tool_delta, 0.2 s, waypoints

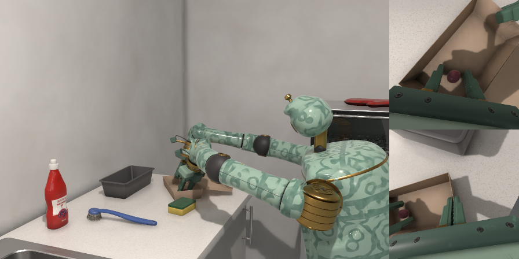R -80 514 1711, -45 85 -26, -27 15 95, 2. L -42 531 1568, -31 89 34, 73 0 68, 43. Camera 552, 0 18 98, 100 1 0

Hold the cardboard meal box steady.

R500500501500500500498 L500501498500500500500
